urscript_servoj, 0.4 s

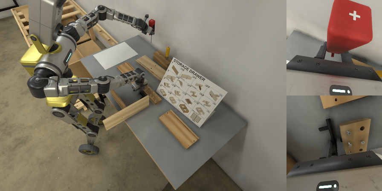R joints 73 -17 -105 30 90 -71 -80, 508 75 12, 0 0 -100, 77 64 0, 17. L joints 102 64 -119 70 -125 55 -103, 569 602 205, 45 57 -69, 79 -62 0, 42. Torso joints 448. Base. Camera 587 -688 1001, -4 60 -80, 100 7 0
servoj([1.2720, -0.2932, -1.8315, 0.5309, 1.5655, -1.2391, -1.4048]) # right
rq_move(215) # right
servoj([1.7753, 1.1088, -2.0776, 1.2208, -2.1883, 0.9520, -1.8014]) # left
rq_move(158) # left
set_torso([0.448])
set_base([0.000, 0.000, 0.0000])

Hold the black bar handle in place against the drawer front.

servoj([1.2696, -0.2913, -1.8291, 0.5308, 1.5656, -1.2369, -1.4077]) # right
rq_move(255) # right
servoj([1.7771, 1.1099, -2.0772, 1.2240, -2.1913, 0.9542, -1.7997]) # left
rq_move(252) # left
set_base([0.000, 0.000, -0.0004])
